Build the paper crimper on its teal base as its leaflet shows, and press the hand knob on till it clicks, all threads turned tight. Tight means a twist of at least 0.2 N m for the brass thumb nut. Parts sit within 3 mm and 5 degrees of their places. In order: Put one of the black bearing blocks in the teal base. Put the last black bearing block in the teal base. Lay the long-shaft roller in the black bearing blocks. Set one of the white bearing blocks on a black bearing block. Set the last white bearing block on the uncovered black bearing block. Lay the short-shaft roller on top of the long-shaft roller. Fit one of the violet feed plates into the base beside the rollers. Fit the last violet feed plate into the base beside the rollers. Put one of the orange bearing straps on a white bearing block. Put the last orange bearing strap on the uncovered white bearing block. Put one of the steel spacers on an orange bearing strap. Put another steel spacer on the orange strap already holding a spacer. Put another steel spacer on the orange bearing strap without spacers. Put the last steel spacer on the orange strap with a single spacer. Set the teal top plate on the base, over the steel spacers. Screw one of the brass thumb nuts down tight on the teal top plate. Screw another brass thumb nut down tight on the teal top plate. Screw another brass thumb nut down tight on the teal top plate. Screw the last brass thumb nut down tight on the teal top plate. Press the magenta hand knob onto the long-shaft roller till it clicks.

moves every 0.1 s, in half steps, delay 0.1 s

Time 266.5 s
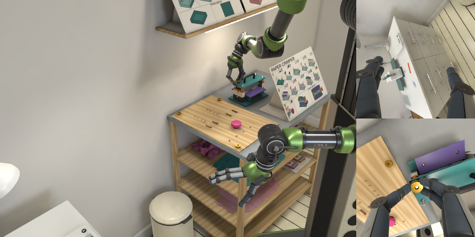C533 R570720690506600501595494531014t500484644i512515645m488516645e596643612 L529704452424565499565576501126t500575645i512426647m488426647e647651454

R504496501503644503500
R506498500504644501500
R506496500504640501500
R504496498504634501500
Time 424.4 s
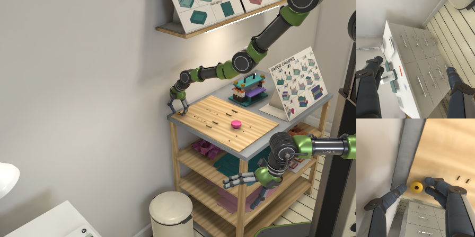C533 R487747657500600500592500461036t500473645i512526646m488526647e568653606 L542719463424565499565576501126t500575645i512426647m488426647e659666465

Rt500505499i500496499m500496499
Rt500505500i500495500m500494500
Rt500505500i500496500m500495500
Rt500504500i500496500m500496500
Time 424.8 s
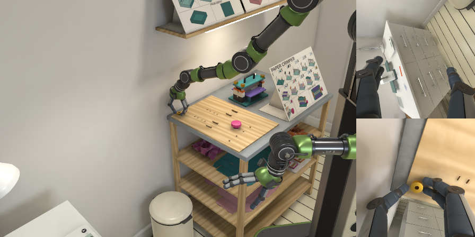C533 R487747657500600500592500461026t500479645i512522646m488521646e568653606 L542719463424565499565576501126t500575645i512426647m488426647e659666465

Rt500503500i500496500m500496500
Rt500502499i500499500m500498499
Rt500504498i500498499m500496498
Ri500498499
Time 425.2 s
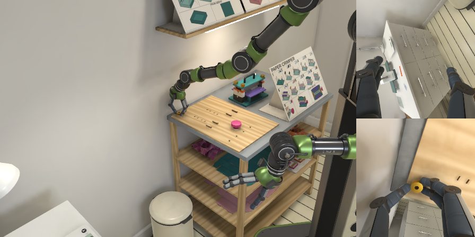C533 R487747657500600500592500461019t500482645i512518646m488518647e568653606 L542719463424565499565576501126t500575645i512426647m488426647e659666465

Rt500504499m500496499
Rt500504499i500497499
R503488500
R507470501t500505499i500496499m500495499
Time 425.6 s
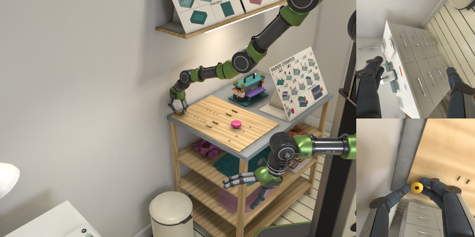C533 R487747657500600500592500461018t500482645i512518646m488517646e568653606 L542719463424565499565576501126t500575645i512426647m488426647e659666465

R521454510498496499500
R544444522498492499500m500494498
R570440539497486497500t500506498i500496499
R592444550497482497500i500495499m500494498 L503498500
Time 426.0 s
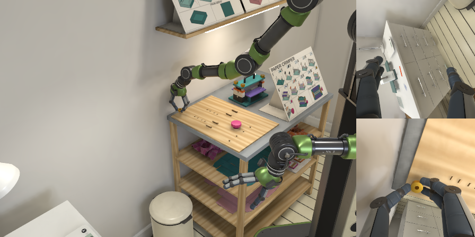C533 R490741659500600500593500463018t500483645i512518646m488517647e572657605 L542719463424565499565576501126t500575645i512426647m488426647e659666465

R604448560495480496500t500507497m500493498
R611456564495478496500t500508497i500494498
R613458565497478495500
R614462564498476496500t500507498
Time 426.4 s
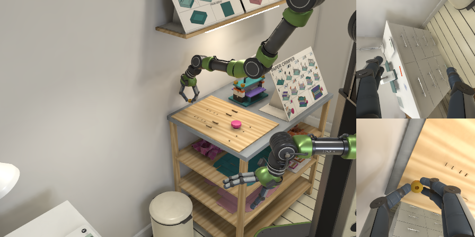C533 R506732668502600498596497473017t500483645i512517646m488517647e583661605 L542719463424564499564576501126t500575645i512426647m488426647e659666465

R613462565497476497500
R614464564497474497500
R615464565498474499500
R617464564498474499500
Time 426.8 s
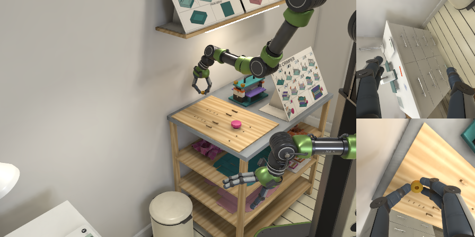C533 R522727678504600497599496485017t500483645i512517646m488517647e590662609 L542719463424565499565576501126t500575645i512426647m488426647e659666465

R617464564498474499500
R617466561498472499500
R618468559500472500500
R619470558500472500500
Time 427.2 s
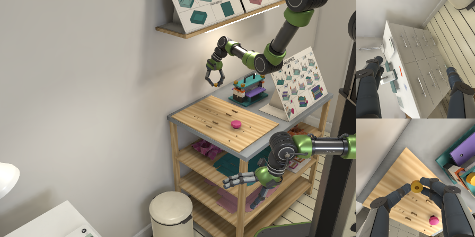C533 R544721690505600497600495503017t500483645i512517646m488517647e596661614 L542719463424565499565576501126t500575645i512426647m488426647e659666465

R622470558500472500500
R622472558500474500500
R623472556502474501500
R623474553502474501500
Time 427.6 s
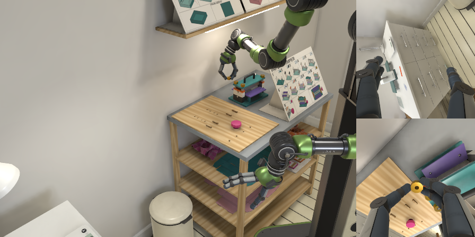C533 R561717699505600498598495517017t500483645i512517646m488517647e602658622 L542719463424564499564576501126t500575645i512426647m488426647e659666465

R623476551502474501500
R624478549503476500500
R621484546503478500500
R615490541503480500500
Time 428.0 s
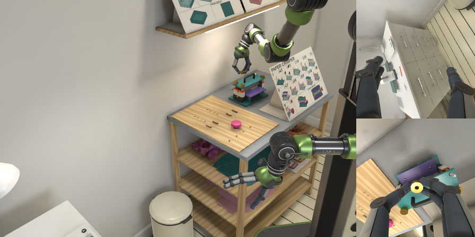C533 R584713710504600500594496533017t500483645i512517646m488517647e608654630 L542719463424564499564576501126t500575645i512426647m488426647e659666465

R595500534501484498500
R570510523501488498500
R541514514
R520510504
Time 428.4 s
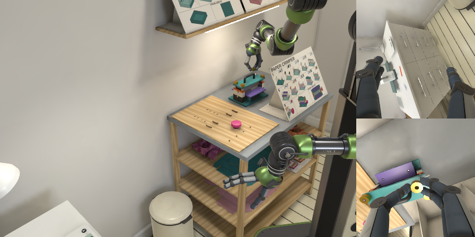C533 R601713716504600501590496542017t500483645i512517646m488517647e615649637 L542719463424564499564576501126t500575645i512426647m488426647e659666465

hold
hold
hold
R501498498
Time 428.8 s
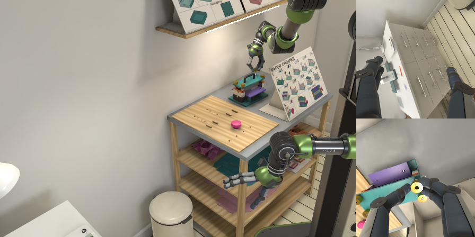C533 R603714717504600502590495544017t500483645i512517646m488517647e616648638 L542719463424564499564576501126t500575645i512426647m488426647e659666465

R502502501499500502500
R502504501497498503500
R502508501
R501510498
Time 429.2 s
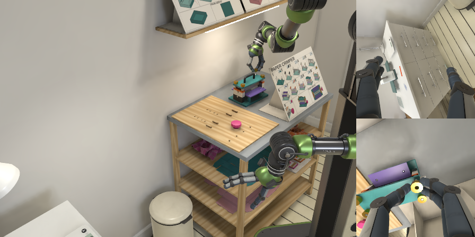C533 R603715717503600501590497544017t500483645i512517646m488517647e616647639 L542719463424564499564576501126t500575645i512426647m488426647e659666465

R501510498
R501510498
R501510498
R500510497
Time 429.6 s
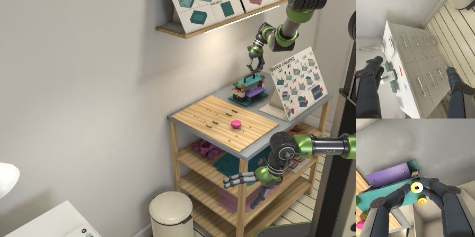C533 R603717717503600500590497544017t500483645i512517646m488517647e616646640 L542719463424564499564576501126t500575645i512426647m488426647e659666465

R500512497
R501510498
R501506498
hold
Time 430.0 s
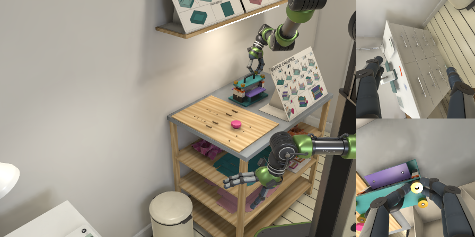C533 R603719717503600500590497544016t500483645i512517646m488517647e616645640 L542719463424564499564576501126t500575645i512426647m488426647e659666465

hold
R501500498501516498500t500509497i500494498m500491497
R501500498503536500500t500513495i500491497m500488496
R501500498503574500500
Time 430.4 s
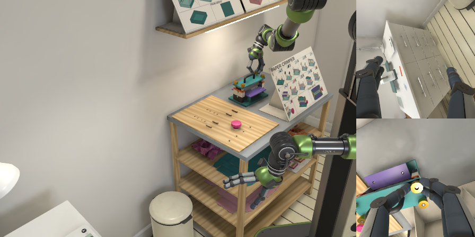C533 R603719717503600500591497540016t500483645i512516646m488516647e616646640 L542719463424564499564576501126t500575645i512426647m488426647e659666465

R503500500501606498500
R502500501501630498500
R502500501500640500500
R501500498502644501500
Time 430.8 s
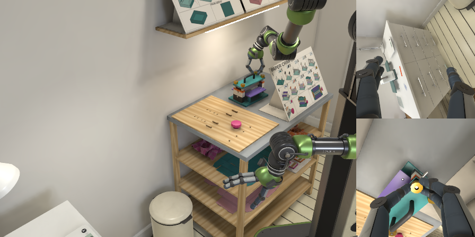C533 R604719717505600499598495482015t500483645i512515645m488516646e616653631 L542719463424565499564576501126t500575645i512426647m488426647e659666465

R501500498502644501500
R501500498503644500500
R503498500503636500500
R500498500503596500500
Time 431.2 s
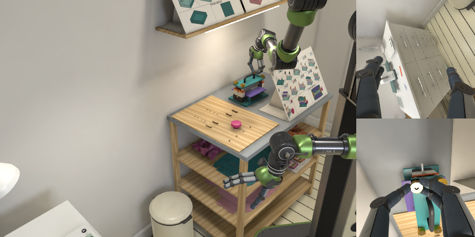C533 R604719718502600495553495415015t500483645i512515645m488516646e614660620 L542719463424564499564576501126t500575645i512426647m488426647e659666465

R500498500503552500500t500512496i500493498m500490496
R500498500503520500500
hold
Rt500510496
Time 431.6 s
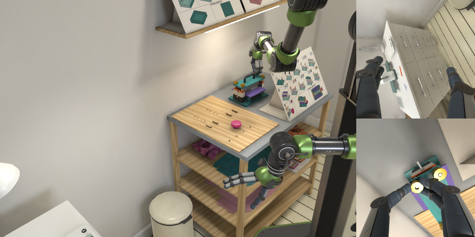C533 R604719718500600496523496403015t500484645i512516646m488516647e613662617 L542719463424564499564576501126t500575645i512426647m488426647e659666465

Rt500509497i500493497
R500498497500492500500t500505498i500496498m500495498
R500498497500478500500t500501500i500499500m500499500
R498498496500448500500t500499500i500501500m500502500
R498498496500410500500t500497500i500502500m500503500
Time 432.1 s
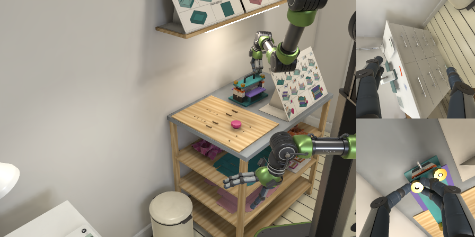C533 R604719718501600496527496404016t500484645i512517646m488517647e613662617 L542719463424564499564576501126t500575645i512426647m488426647e659666465

R498498496500380500500t500496500i500503500m500504500
R500498497500364500500i500504500m500504500
R501496498502358501500t500498500i500502500
R498496499500358503500
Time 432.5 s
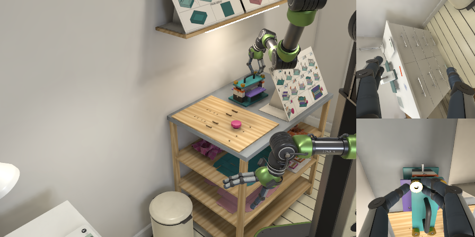C533 R604720717504600496576495436024t500479645i512520646m488520647e615660621 L542719463424564499564576501126t500575645i512426647m488426647e659666465

R500496497500358503500t500499500i500501500m500501500
R500496497500356503500t500498500
R500496497500356503500
R500496497499356502500
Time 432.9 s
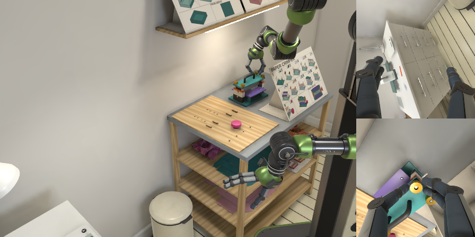C533 R604720717505600501599495512027t500478645i512522646m488522647e616652633 L542719463424564499564576501126t500575645i512426647m488426647e659666465

R501496496497358500500
R502494494497358500500
R501494493497382500500
R498494493497426500500
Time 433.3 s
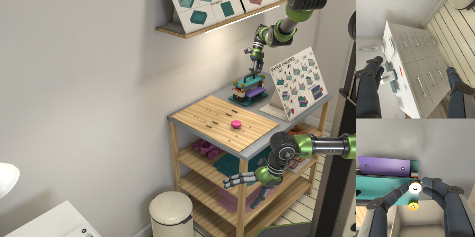C533 R604720717503600505558495581028t500477645i512522646m488522647e614639646 L542719463424564499564576501126t500575645i512426647m488426647e659666465

R500496494
hold
hold
hold
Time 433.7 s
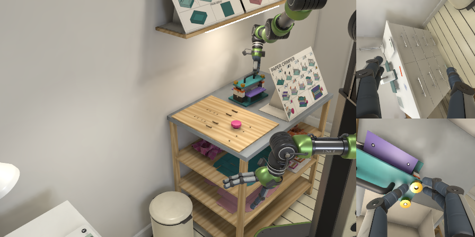C533 R604719717501600504529496596028t500477645i512522646m488522647e612634650 L542719463424564499564576501126t500575645i512426647m488426647e659666465

R501496498500504500500t500503501i500497501m500495500
R501496498500508500500t500504501i500496501
R500496497500520500500t500505500i500495500m500495500
R500498497500536500500t500502499i500498499m500498499
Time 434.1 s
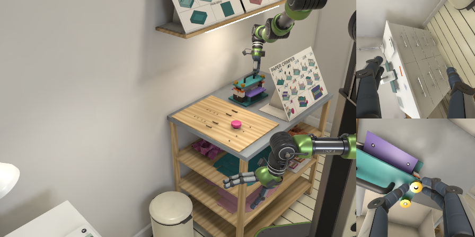C533 R604719717501600504531496595024t500479646i512520647m488519647e612634650 L542719463424564499564576501126t500575645i512426647m488426647e659666465

R500498497500570500500t500508497i500494498m500494498
R500498500502604501500t500512496i500491497m500490497
R500498500502628501500t500509497i500494498m500493498
R500498500502638501500t500510497i500494499m500493498
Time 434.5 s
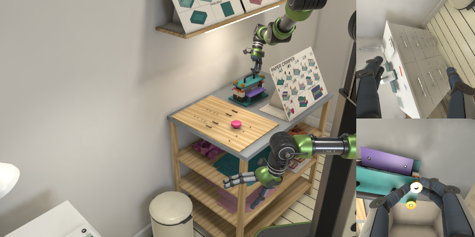C533 R604719717503600503561496579016t500482645i512515646m488516646e614639646 L542719463424564499564576501126t500575645i512426647m488426647e659666465

R500498500500640500500t500511496i500494498m500492497
R500498500500642503500t500513495i500493498m500491497
R500498500500642503500i500492497m500490497
R500498500502642501500
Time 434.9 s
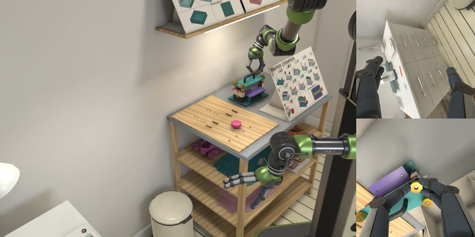C533 R604719717505600500599495511015t500483645i512515646m488515646e616651634 L542719463424564499564576501126t500575645i512426647m488426647e659666465

R501498498502642501500i500493497
R501498498502642501500t500512496m500491497
R501498498502642501500
R501498498503634500500t500511496i500494498
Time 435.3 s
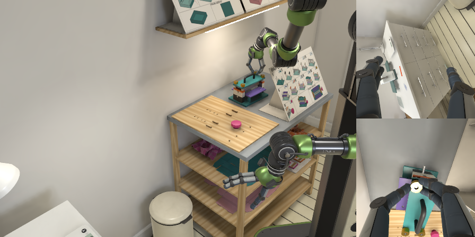C533 R604719718503600496576495435015t500483645i512515646m488515646e615659622 L542719463424564499564576501126t500575645i512426647m488426647e659666465

R500498500503594500500
R500498500503552500500m500492497
Rt500510497
Rt500509497
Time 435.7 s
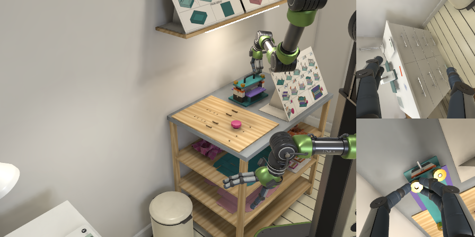C533 R604719718500600496528496404015t500483645i512515646m488516646e613662617 L542719463424564499564576501126t500575645i512426647m488426647e659666465

hold
Rt500508497i500494498
R500498497500490500500t500504499i500497499m500496499
R500498497500476500500t500500501i500499500m500499500
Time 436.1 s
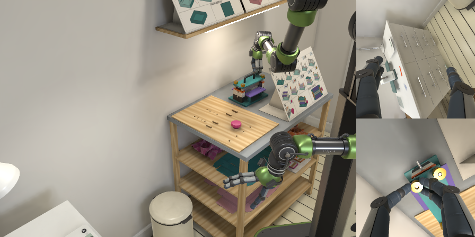C533 R604719718500600496523496403015t500484645i512516646m488516647e613662616 L542719463424564499564576501126t500575645i512426647m488426647e659666465

R500498497498446499500t500498500i500501500m500501500
R498498496498410499500t500497500i500502500m500503500
R498500496500380500500t500496499i500503500m500504500
R500498497502364501500i500504500m500504500
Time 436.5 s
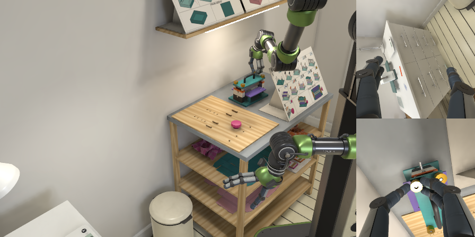C533 R604719717503600496554495416020t500481645i512518646m488518647e614661618 L542719463424564499564576501126t500575645i512426647m488426647e659666465

R500498497502358501500t500498500i500503500m500503500
R500496497500356503500m500502500
R500496497500356503500t500499500i500501500
R500496497500356503500t500499500i500501500
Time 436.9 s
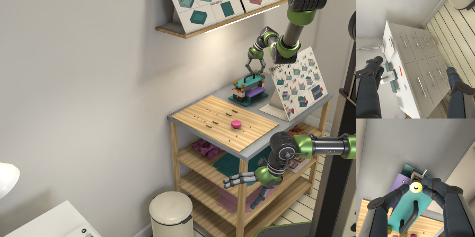C533 R604719717505600499596495472026t500478645i512521646m488521647e616656627 L542719463424564499564576501126t500575645i512426647m488426647e659666465

R500496494499358502500
R500496494499358502500i500501500
R500496494497358500500
R501496496497358500500t500499500
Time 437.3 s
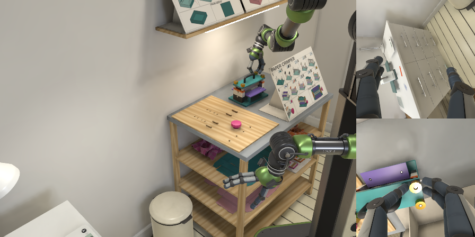C533 R604719717504600504580495560027t500477645i512522647m488522647e616646639 L542719463424564499564576501126t500575645i512426647m488426647e659666465

R501494493497382500500
R501494493497426500500
R501496493497466500500
hold
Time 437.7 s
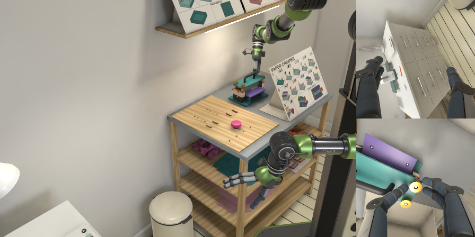C533 R604719717501600504534496594028t500477645i512522647m488522647e612635649 L542719463424564499564576501126t500575645i512426647m488426647e659666465

hold
hold
R500496500500504500500t500503500i500496500m500495500
R498496499500508500500t500504500i500495500
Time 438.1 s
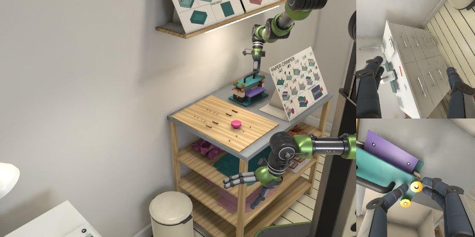C533 R604719717501600503529496596028t500477645i512522647m488522647e612634650 L542719463424564499564576501126t500575645i512426647m488426647e659666465

R498496499500520500500i500495500m500494500
R500498497501536498500t500504500i500496500
R501498498501570498500t500501500i500499500m500498499
R501498498502604501500t500505499i500496499m500495498
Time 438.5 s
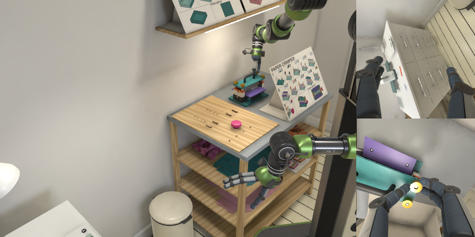C533 R604719717502600503542496591019t500481645i512517647m488517647e612635649 L542719463424564499564576501126t500575645i512426647m488426647e659666465

R500500500502628501500t500507497i500495498m500493497
R498498499502638501500t500509496i500494497
R498498499499640502500t500510496i500494498m500493498
R500498500500642503500t500511495i500493497m500492497
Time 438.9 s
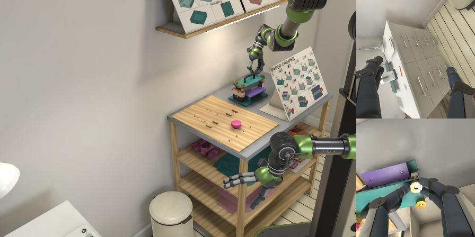C533 R604719717504600502587495550016t500482645i512515646m488515646e616645640 L542719463424564499564576501126t500575645i512426647m488426647e659666465

R500498500500642503500t500512495i500492497m500490496
R500498500502642501500t500513495
R501496498502642501500i500491497m500489496
R501496498502640501500
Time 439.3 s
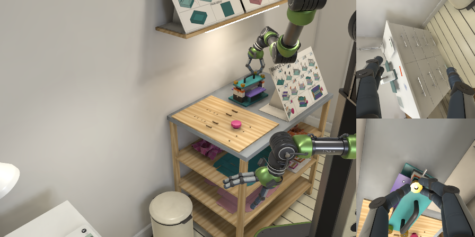C533 R604719717505600498595495470015t500483644i512514645m488515646e616656627 L542719463424564499564576501126t500575645i512426647m488426647e659666465

R501498498502640501500
R501498498503634500500
R500496500503596500500
R500496500503552500500
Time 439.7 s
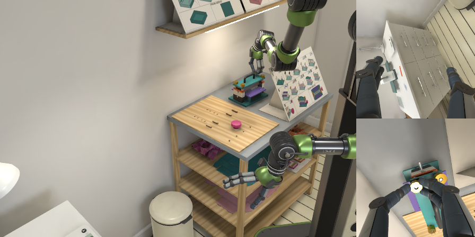C533 R604719718501600495537495407015t500483644i512514645m488515646e614661618 L542719463424564499564576501126t500575645i512426647m488426647e659666465

hold
hold
hold
hold
